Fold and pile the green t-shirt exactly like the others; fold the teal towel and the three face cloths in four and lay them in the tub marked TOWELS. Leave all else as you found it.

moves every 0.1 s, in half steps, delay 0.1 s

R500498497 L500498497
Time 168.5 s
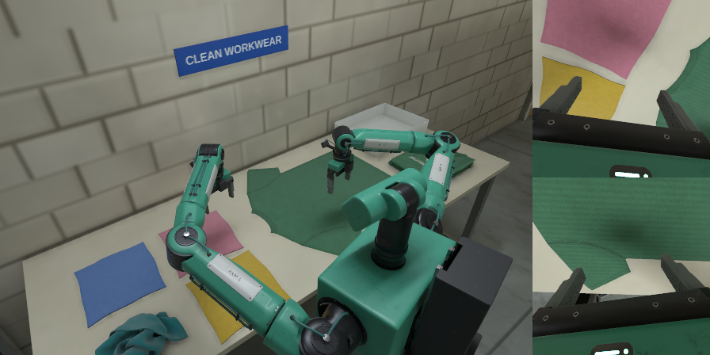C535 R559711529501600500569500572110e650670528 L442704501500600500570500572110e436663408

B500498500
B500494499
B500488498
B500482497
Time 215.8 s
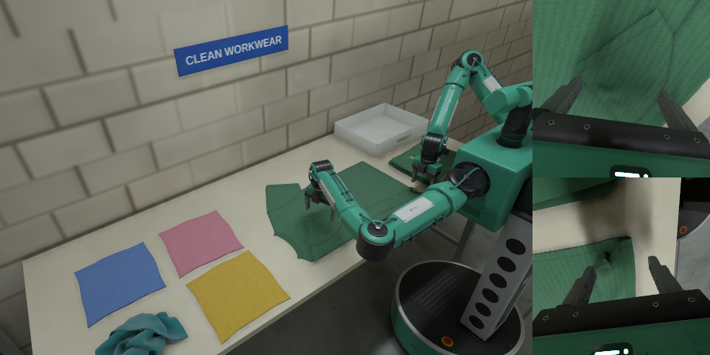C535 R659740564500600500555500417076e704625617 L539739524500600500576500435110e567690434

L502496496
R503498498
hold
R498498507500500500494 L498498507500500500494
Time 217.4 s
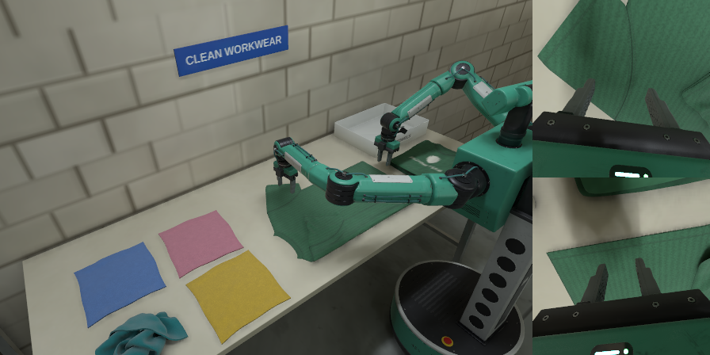C535 R629738611500600500556500417041e709642634 L505738568501600499562499421074e551679484

R457514572 L450512566501510502500
R459520565 L455518563501508502494
R464526558 L460524556
R468532550 L465530550500504503494
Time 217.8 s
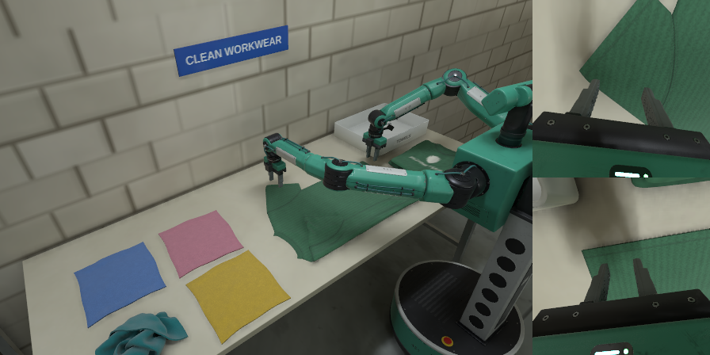C535 R619742627500600500556500417035e705651637 L495742583501600500556499417062e553681507

R475534540 L471534540
R482532532500502500497 L479532532500500503494
R491520517 L489518516
R498506504 L500504503501500502494
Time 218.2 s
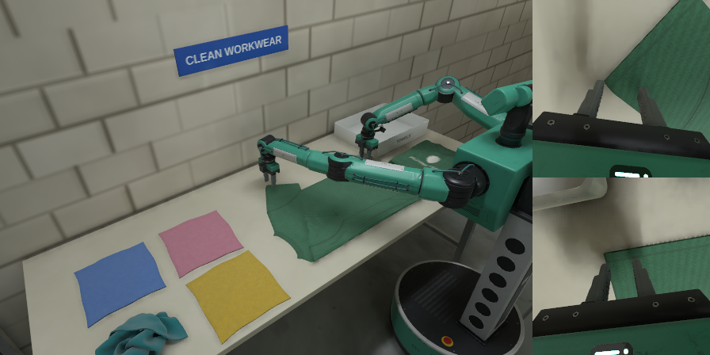C535 R614749635500600499555499417032e701660638 L489749592501600500556499417050e559688530

hold
L508498494501500502494
L508498497
L505498496498500501494
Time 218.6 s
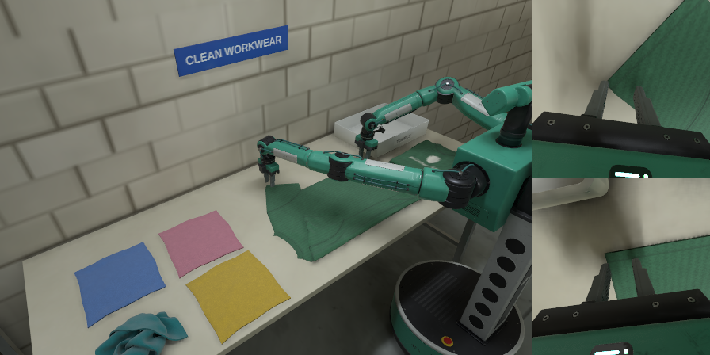C535 R613749635500600500555500417032e700661638 L488749592500600500555500417038e560689532

hold
R503498500
hold
hold
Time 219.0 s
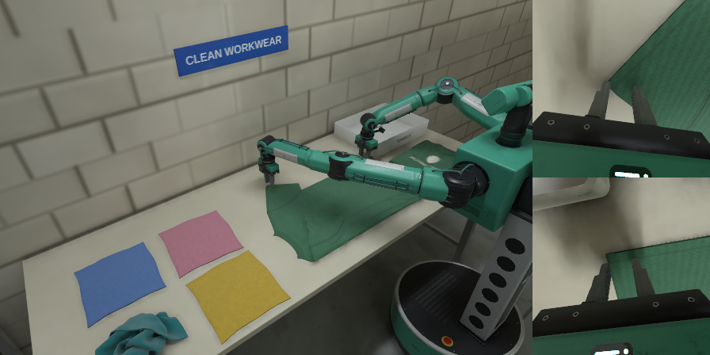C535 R613750635500600500555500417032e700661638 L488749592500600500555499417032e561689533

hold
R503510500 L508508497
R503522498e489512496 L508518494
R503524498 L508522494
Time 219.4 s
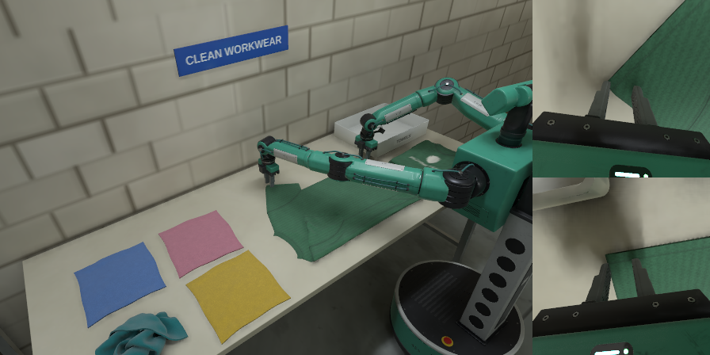C535 R614751635500600500555500417032e700662638 L488751592500600500555499417032e561690532

R502516499 L506516495
R503512500 L506510495
R504508499 L508506497
R504504499
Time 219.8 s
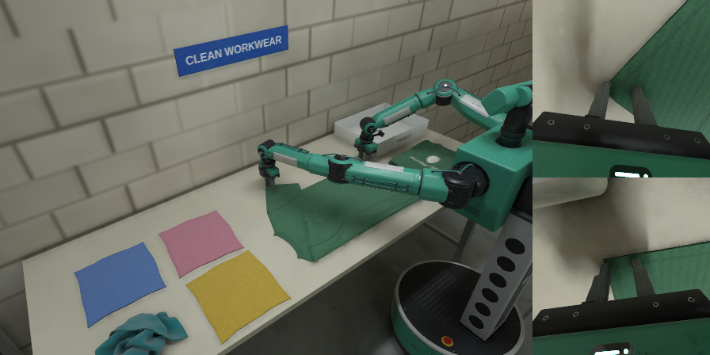C535 R613755635500600500555500417032e699663637 L488755591500600500555500417032e560692531

R503506500 L505504496
L505504496500500500500
hold
hold
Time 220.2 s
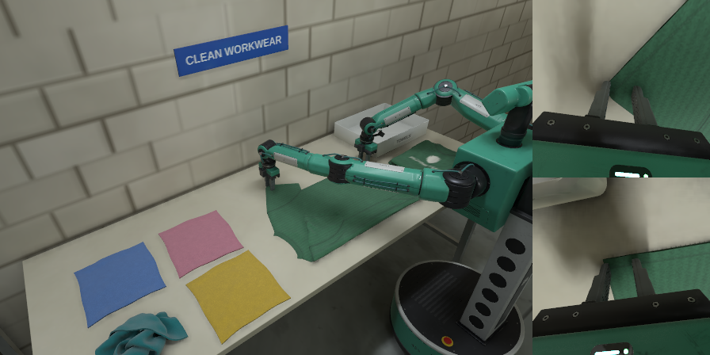C535 R614755635500600500555500417032e698663637 L488755591500600500555500417032e560692531

hold
R503506498500500500497 L506504495500500500497
R505506496500500500508 L508504494500500500496
R505504496501500502497 L508504494
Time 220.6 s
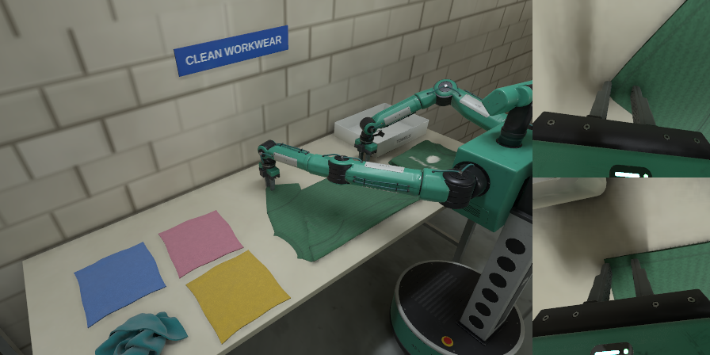C535 R614755635500600500555499417029e698663637 L489755591500600501556500417028e560692530

R505504496 L508504494498500501497
R505506496500500500497
R505506496 L506504495499500498497
R505506496500498500497 L506504495
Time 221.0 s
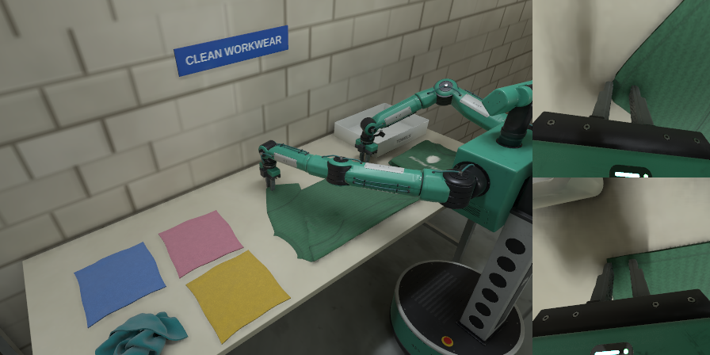C535 R614755634500600500555500417023e699663637 L489755590500600500555500417022e558691527

L506504495500500500497
R505504496500500500497 L505504494
R506504495 L505504494500500500497
R505506496500500500497 L506504495
